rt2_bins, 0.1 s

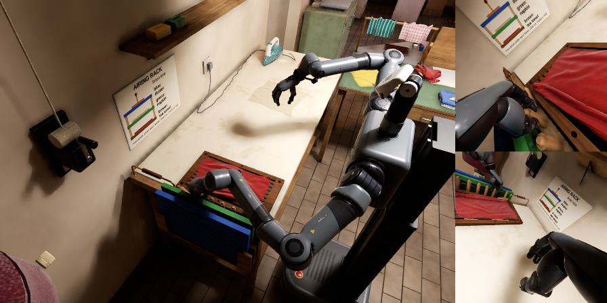R 500 -258 1081, 0 0 -100, 81 58 0, 40, tips 17 19 124, 26 75 125, 6 75 125, -15 75 121. L 620 329 915, 0 0 -100, -99 17 0, 10, tips 17 -35 123, 25 -62 124, 6 -62 124, -13 -41 57. Base. Camera 169 935 1885, 35 -64 -69, -88 -48 0

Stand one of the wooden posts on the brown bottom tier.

0 128 128 128 128 128 128 149 128 128 128 128 128 128 128 128 128 128 128 128 128 128 129 128 128 128 255 128 128 128 128 128 128 128 128 128 128 128 128 128 128 128
